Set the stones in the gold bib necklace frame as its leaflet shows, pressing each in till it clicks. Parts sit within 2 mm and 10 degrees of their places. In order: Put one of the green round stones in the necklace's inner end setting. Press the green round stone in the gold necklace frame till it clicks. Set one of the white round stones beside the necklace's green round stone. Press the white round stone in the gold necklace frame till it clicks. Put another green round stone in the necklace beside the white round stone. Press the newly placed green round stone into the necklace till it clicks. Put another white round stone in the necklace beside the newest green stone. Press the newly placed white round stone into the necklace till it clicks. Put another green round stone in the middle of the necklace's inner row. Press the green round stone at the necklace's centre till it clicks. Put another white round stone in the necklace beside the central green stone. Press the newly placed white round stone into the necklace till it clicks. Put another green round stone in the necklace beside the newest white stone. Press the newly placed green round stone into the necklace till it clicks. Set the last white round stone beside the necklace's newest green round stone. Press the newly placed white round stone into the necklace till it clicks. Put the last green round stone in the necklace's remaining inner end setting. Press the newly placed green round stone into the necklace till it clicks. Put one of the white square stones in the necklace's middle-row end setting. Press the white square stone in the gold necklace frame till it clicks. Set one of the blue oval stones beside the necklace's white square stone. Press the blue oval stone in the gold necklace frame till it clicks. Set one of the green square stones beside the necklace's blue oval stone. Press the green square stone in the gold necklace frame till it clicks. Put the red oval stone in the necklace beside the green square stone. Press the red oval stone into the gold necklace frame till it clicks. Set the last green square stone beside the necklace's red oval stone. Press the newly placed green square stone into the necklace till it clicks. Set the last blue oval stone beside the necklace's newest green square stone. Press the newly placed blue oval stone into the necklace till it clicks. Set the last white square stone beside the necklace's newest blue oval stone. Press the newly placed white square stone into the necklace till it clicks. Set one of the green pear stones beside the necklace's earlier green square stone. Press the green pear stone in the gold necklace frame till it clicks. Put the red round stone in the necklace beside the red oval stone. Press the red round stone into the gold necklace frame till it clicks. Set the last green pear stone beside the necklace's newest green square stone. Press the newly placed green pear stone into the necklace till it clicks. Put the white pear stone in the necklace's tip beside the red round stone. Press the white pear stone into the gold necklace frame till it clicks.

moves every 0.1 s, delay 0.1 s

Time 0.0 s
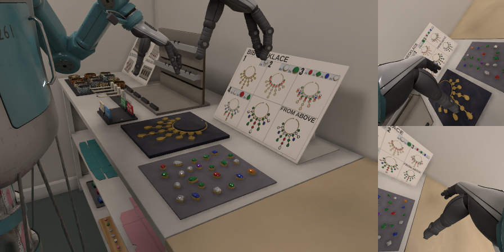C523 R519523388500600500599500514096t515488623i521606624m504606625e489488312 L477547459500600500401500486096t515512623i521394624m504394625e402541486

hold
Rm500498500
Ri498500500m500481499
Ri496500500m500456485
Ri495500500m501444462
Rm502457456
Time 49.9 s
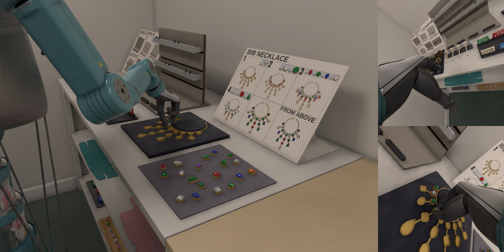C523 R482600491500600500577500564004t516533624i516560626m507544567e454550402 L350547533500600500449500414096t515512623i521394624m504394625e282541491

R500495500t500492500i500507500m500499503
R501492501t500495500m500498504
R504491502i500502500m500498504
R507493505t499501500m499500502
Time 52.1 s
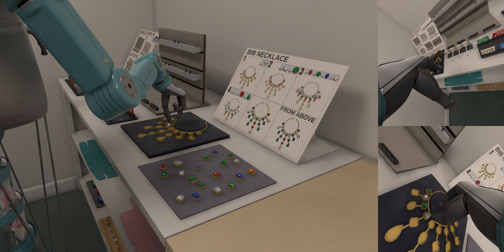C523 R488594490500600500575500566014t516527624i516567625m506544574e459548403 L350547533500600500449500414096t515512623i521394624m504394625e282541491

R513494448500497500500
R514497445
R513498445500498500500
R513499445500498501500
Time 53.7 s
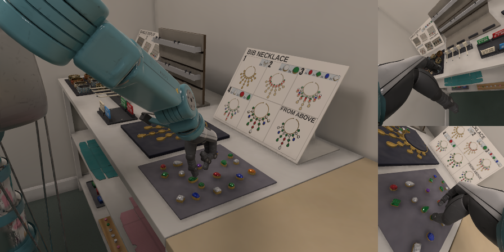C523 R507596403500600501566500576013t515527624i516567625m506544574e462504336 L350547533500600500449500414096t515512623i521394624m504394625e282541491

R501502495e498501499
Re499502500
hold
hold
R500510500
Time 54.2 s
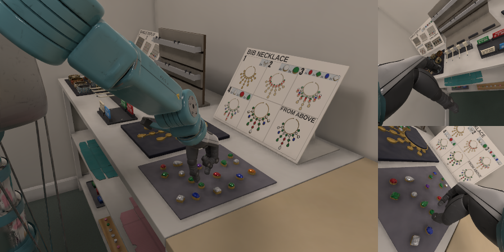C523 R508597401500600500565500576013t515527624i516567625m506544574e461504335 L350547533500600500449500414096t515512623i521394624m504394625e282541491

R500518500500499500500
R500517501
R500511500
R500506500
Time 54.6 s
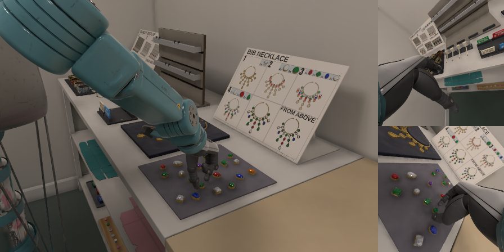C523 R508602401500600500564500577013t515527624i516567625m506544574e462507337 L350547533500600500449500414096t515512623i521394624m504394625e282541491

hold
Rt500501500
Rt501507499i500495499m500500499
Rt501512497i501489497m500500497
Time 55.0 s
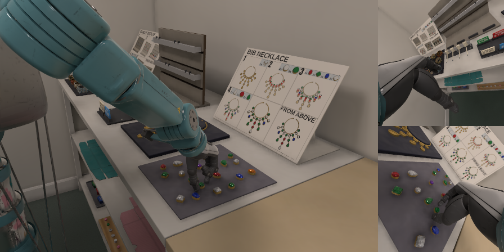C523 R508603401500600500564500577014t515526624i516567625m506544574e462508337 L350547533500600500449500414096t515512623i521394624m504394625e282541491

Ri501490498
Rt501506499i501495499m500500497
Rt500499501i500501501m500500497
Rm500500497
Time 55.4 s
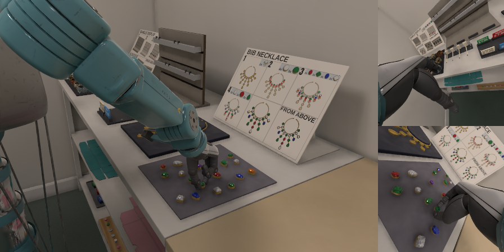C523 R508603401500600500564500577004t516533623i516560624m506544571e462508337 L350547533500600500449500414096t515512623i521394624m504394625e282541491

Rt500501500i499499500m500500497
Rm500500497
Rt500502500
Ri500498500
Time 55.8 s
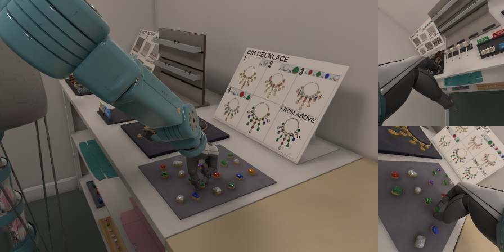C523 R508603401500600500564500577005t515533623i516561624m506544567e462508337 L350547533500600500449500414096t515512623i521394624m504394625e282541491

hold
Rt500503500
R500500500i500497499
R500494500t500504499
R499487503i500496499
R495482516
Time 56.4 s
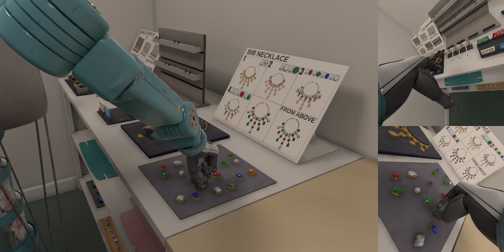C523 R508602401500600500564500576004t515534624i516561625m506544566e462508337 L350547533500600500449500414096t515512623i521394624m504394625e282541491

R491482531
R488485543
R486489548
R486492550
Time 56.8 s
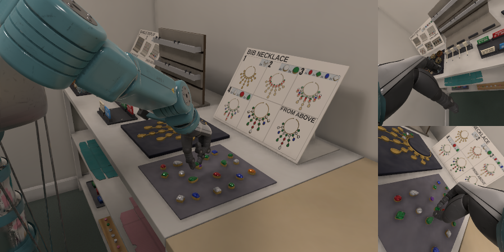C523 R504595415500600500564500576004t515534624i516561625m506544566e460512337 L350547533500600500449500414096t515512623i521394624m504394625e282541491

R486494551
R485495551
R485497551
R485498551
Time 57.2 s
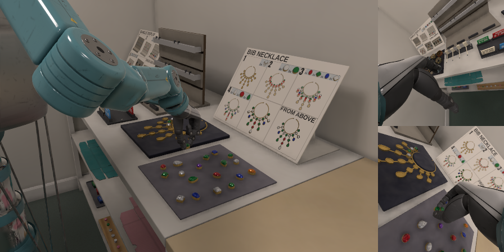C523 R498593437500600500564500576003t515534624i516561625m506544566e463524348 L350547533500600500449500414096t515512623i521394624m504394625e282541491

R485499551
R485500551
R485501551
R485502551
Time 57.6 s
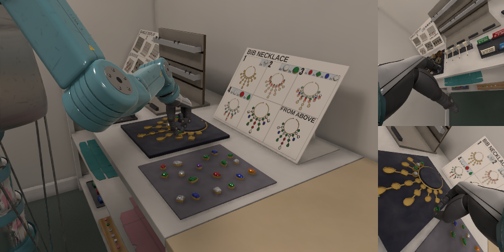C523 R492592458500600500564500576003t515534624i516561625m506544566e464538365 L350547533500600500449500414096t515512623i521394624m504394625e282541491

R485503550
R486505546
R488507539
R492509526
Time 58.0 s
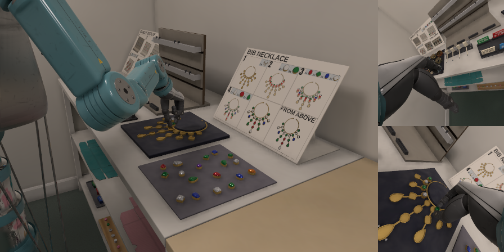C523 R486594479500600500564500577003t515534624i516560625m506544566e461547385 L350547533500600500449500414096t515512623i521394624m504394625e282541491

R496509513
R499507504
hold
hold
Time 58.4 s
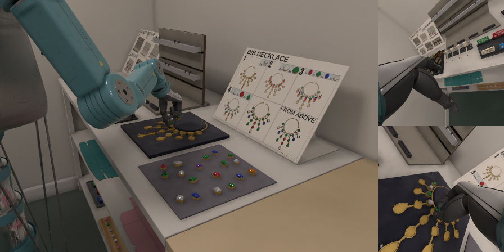C523 R485597484500600500564500577003t515534624i516560625m506544566e458549393 L350547533500600500449500414096t515512623i521394624m504394625e282541491

R500500500500501500500
hold
R500500500
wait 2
R500504499
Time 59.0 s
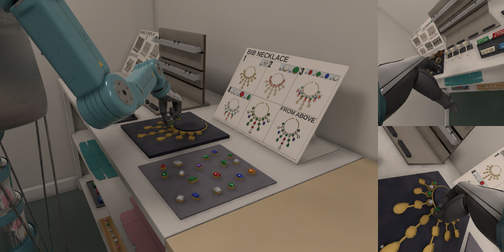C523 R484597484500600500565500576003t515534624i516560625m506544566e458549393 L350547533500600500449500414096t515512623i521394624m504394625e282541491

R500507499
R500507500
R500505501
hold
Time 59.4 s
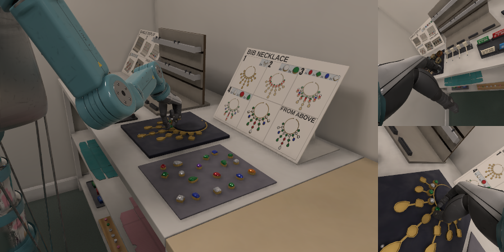C523 R484600484500600500565500576003t515534624i516560625m506544566e457549393 L350547533500600500449500414096t515512623i521394624m504394625e282541491

hold
hold
R500501500t500502500i500498500
Rt500499500i500499500
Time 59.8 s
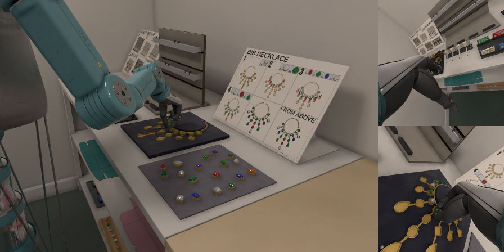C523 R484600484500600500565500576003t515534624i516560625m506544566e457549393 L350547533500600500449500414096t515512623i521394624m504394625e282541491

Ri500501500
Rt500498500i500502500
Rt500498500i500503500
R500499500t500497500i500504500
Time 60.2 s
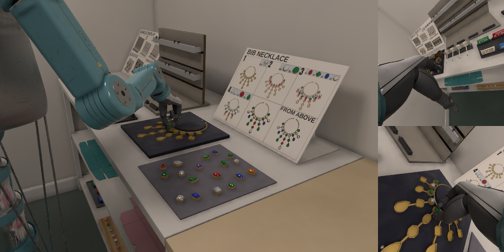C523 R484600484500600500565500576006t515532624i516561625m506544566e457549393 L350547533500600500449500414096t515512623i521394624m504394625e282541491

R500496500
R501493500t500498500
R503490503t500498500m500500502
R506489507i499501500m500501504
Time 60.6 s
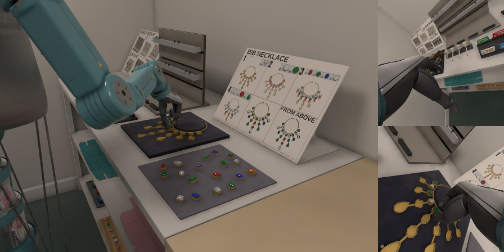C523 R485598484500600500565500576010t515529624i516565625m506544566e457549393 L350547533500600500449500414096t515512623i521394624m504394625e282541491

R508492510t500498500m500500504
R509498511i499501500m500501504
R505503507m500500502
R502505502m500500502
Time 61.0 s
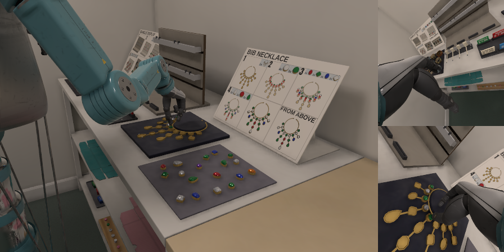C523 R488596488500600500565500576013t515527624i515566625m507544571e459548397 L350547533500600500449500414096t515512623i521394624m504394625e282541491

R500506500m500500502
R500506500
R500505500m500500502
hold
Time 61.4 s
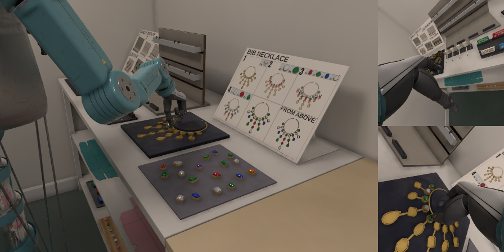C523 R488598488500600500565500576013t514527624i515567625m507544573e459548398 L350547533500600500449500414096t515512623i521394624m504394625e282541491

Rt501500501
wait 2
R499498499
R500492496
R502486484
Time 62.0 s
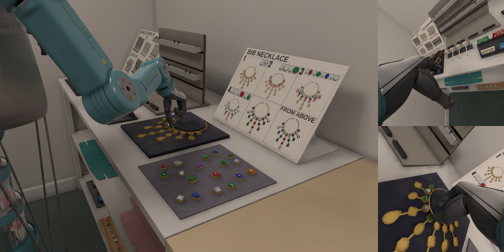C523 R488597488500600500565500576013t515527625i515567625m507544574e459548398 L350547533500600500449500414096t515512623i521394624m504394625e282541491

R503484468
R505488458
R506494454e509486453
R505497453
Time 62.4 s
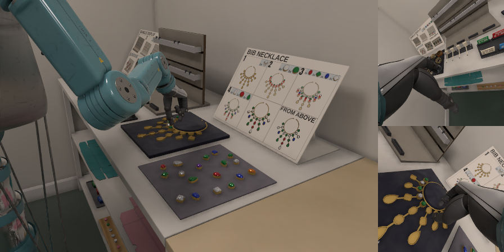C523 R489591474500600501565500576013t515527625i515567625m507544574e461546386 L350547533500600500449500414096t515512623i521394624m504394625e282541491

R505498452
R505500452
R506501452
R506502452
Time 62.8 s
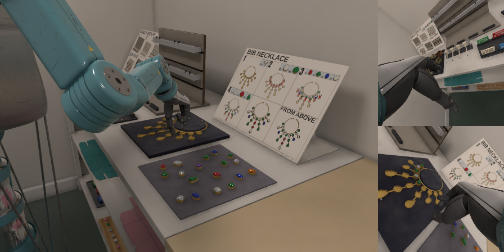C523 R491591454500600501565500576013t515527625i515567625m507544574e463538365 L350547533500600500449500414096t515512623i521394624m504394625e282541491

R505503453
R505504453
R506506453
R505508453
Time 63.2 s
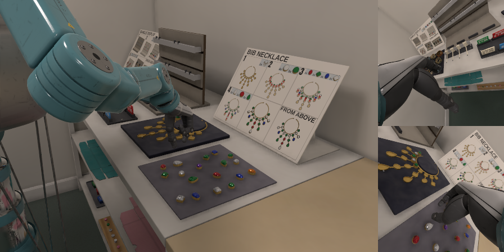C523 R493592434500600501565500576013t515527625i515567625m507544574e461526348 L350547533500600500449500414096t515512623i521394624m504394625e282541491

R505509455
R504509464
R503508475
R502505487
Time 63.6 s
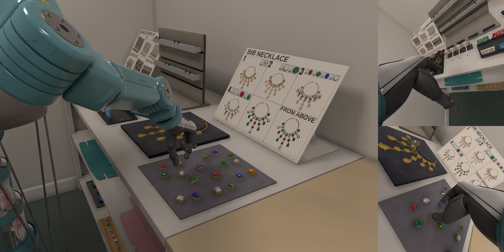C523 R495596417500600501565500576013t515527625i515567625m507544574e456517337 L350547533500600500449500414096t515512623i521394624m504394625e282541491

R501502495
hold
R500500500
R500500500500499500500
hold
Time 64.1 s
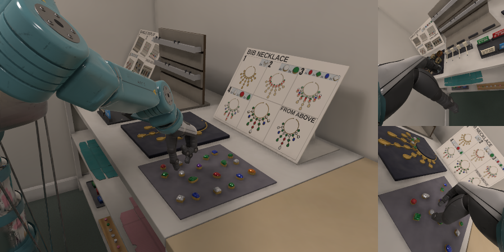C523 R495596414500600500565500576013t515527625i515567625m507544574e455515336 L350547533500600500449500414096t515512623i521394624m504394625e282541491

hold
R500510501
R500519501500501500500
R500518501
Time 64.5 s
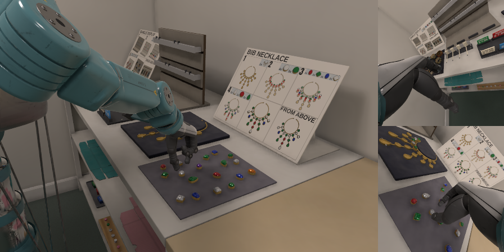C523 R495598414500600500564500577013t515527625i515567625m507544574e455516336 L350547533500600500449500414096t515512623i521394624m504394625e282541491

R500512500
hold
hold
hold
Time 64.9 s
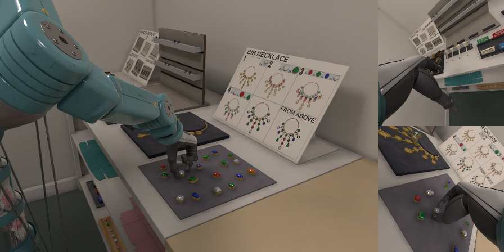C523 R496603415500600501565500576013t515527625i515567625m507544574e454520338 L350547533500600500449500414096t515512623i521394624m504394625e282541491

Rt500504500i500499501
Rt500506500i501497501
Ri501496500
R500502500t500507499i501493499
Rt500507499i500493499
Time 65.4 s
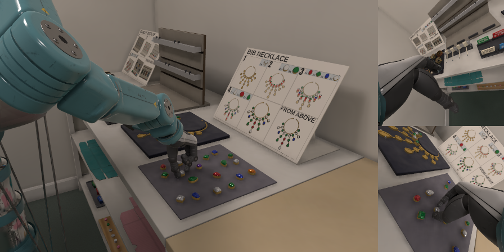C523 R496603415500600500565500576008t515531625i516564626m507544574e454519338 L350547533500600500449500414096t515512623i521394624m504394625e282541491

Ri500495500
Rt500502499i499501500
Rt501505499i501497499m500500499
Rt501506498i501496498m500500497
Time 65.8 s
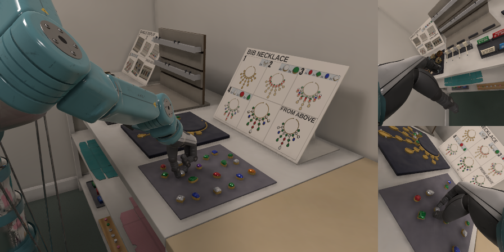C523 R495603415500600500565500576005t515532625i515561625m507544574e454519338 L350547533500600500449500414096t515512623i521394624m504394625e282541491

Rt501507498
Rm500500497
R501500500m500500497
R501495500i500496499m500500497
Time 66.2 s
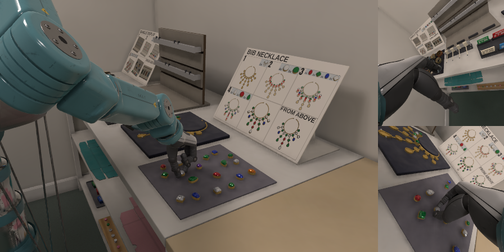C523 R495603415500600500565500576004t515533624i516560625m507544570e454520338 L350547533500600500449500414096t515512623i521394624m504394625e282541491

R500488503m500500497
R498481516
R496480531
R496483544
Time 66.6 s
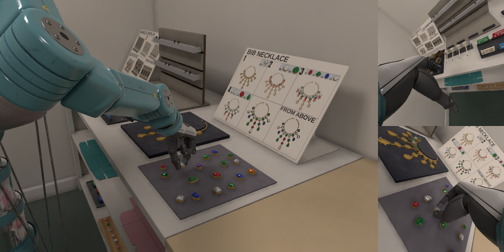C523 R495597419500600500565500576004t515534624i516560625m507544567e455519338 L350547533500600500449500414096t515512623i521394624m504394625e282541491

R495488550
R494492554
R494495554
R494497554
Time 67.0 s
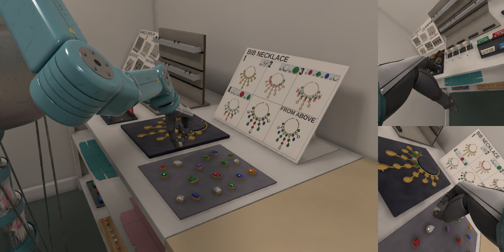C523 R493593440500600500565500576003t515534624i516560625m507544567e460529350 L350547533500600500449500414096t515512623i521394624m504394625e282541491

R494499554
R494501555
R494502554
R494505549
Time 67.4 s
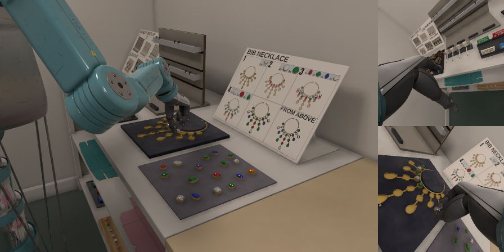C523 R491593463500600500565500576003t515534624i516560625m507544567e462541370 L350547533500600500449500414096t515512623i521394624m504394625e282541491

R495508541t500504499i501495499m500500499
R497510527
R499510513
R499507503
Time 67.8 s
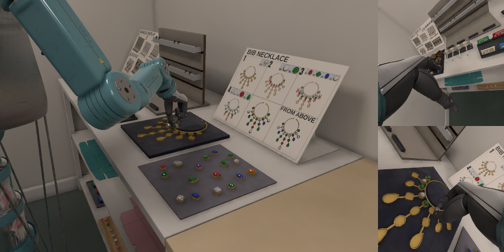C523 R489597478500600500565500576004t515534624i516560625m507544566e461547387 L350547533500600500449500414096t515512623i521394624m504394625e282541491

R500503500
hold
hold
hold
R499502500
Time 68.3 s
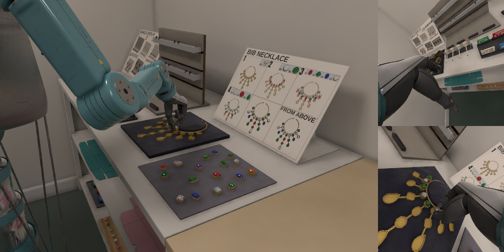C523 R489598479500600500565500576004t515533624i516560625m507544566e460547388 L350547533500600500449500414096t515512623i521394624m504394625e282541491

R499505500
R499506500
R500505500
hold
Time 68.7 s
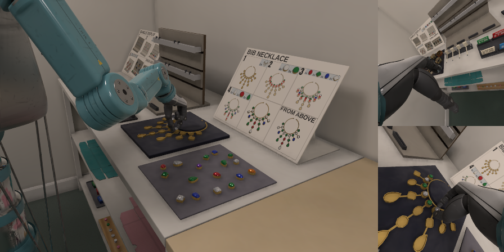C523 R489600479500600500565500576004t515533624i516560625m507544566e459548388 L350547533500600500449500414096t515512623i521394624m504394625e282541491

hold
hold
R500501500t500502499i500498499
Rt501500500i500500501
Rt500499500i500501500
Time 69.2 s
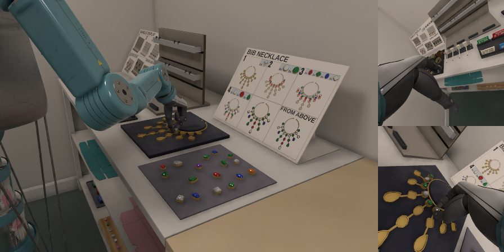C523 R489600479500600501565500576004t515533624i516560625m507544566e459548388 L350547533500600500449500414096t515512623i521394624m504394625e282541491

Rt500499500i500502500
Rt500498500i500503500
R500500500t500497500i500504500
R500496500t500496500i500506500
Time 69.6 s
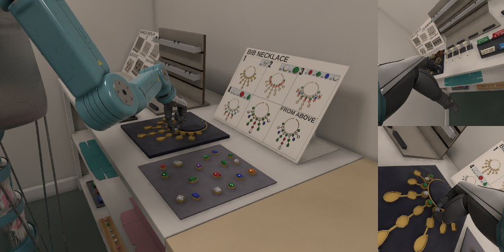C523 R489600479500600501565500576007t515531624i516561625m507544566e459548388 L350547533500600500449500414096t515512623i521394624m504394625e282541491

R500492500i499507500
R503490503i499504500m500500501
R506490506i499501500m500499504
R508493509m499500506
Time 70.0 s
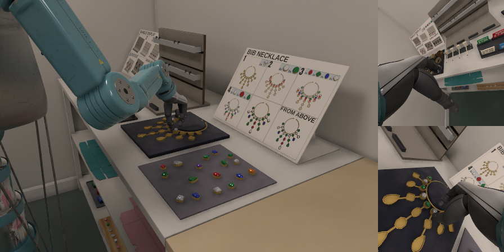C523 R490597480500600501565500576013t515527624i515567625m507544567e460547388 L350547533500600500449500414096t515512623i521394624m504394625e282541491

R508498510m499500505
R505503507m500500504
R502506503m500500502
R500506500m500500502
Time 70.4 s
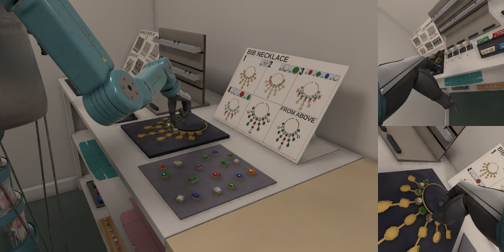C523 R492597483500600500565500576013t515527624i515567625m506543573e461547392 L350547533500600500449500414096t515512623i521394624m504394625e282541491

R500506500
hold
R500505500
hold
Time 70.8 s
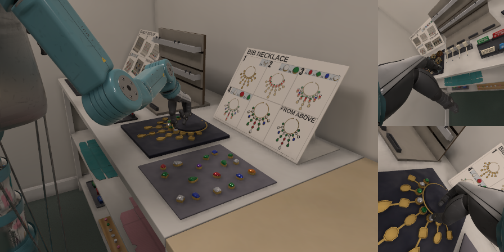C523 R492598483500600501565500576013t515527624i515567625m506543574e461547393 L349547533500600500449500414096t515512623i521394624m504394625e282541491

Rt501500500
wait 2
R499499499500499500500
R500492496500498500500
R506486485500497499500
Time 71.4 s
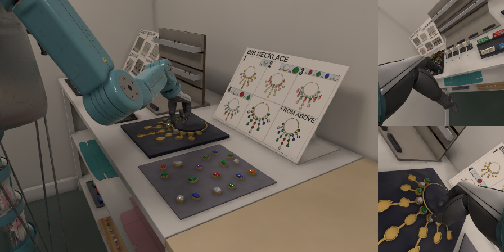C523 R492597483499600500564500577014t515527624i515567625m506543574e461547393 L350547533500600500449500414096t515512623i521394624m504394625e282541491

R513485470500497499500e516486469
R518489459500498500500
R519493455500498501500
R520496453500497500500
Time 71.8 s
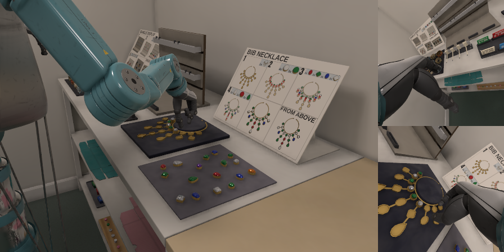C523 R498592469500600500561500579014t516527624i515567625m506543574e466542381 L350547533500600500449500414096t515512623i521394624m504394625e282541491

R520498453500497500500
R520499453500498500500
R520500452500498500500
R520501452499498500500
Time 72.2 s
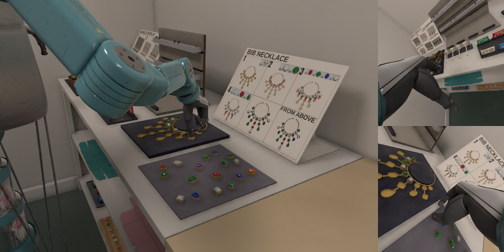C523 R506591449500600501558499581014t516527624i515567625m506543574e470530363 L350547533500600500449500414096t515512623i521394624m504394625e282541491

R520502453499498501500
R520503453500498501500
R520504453500497500500
R520505453499497500500
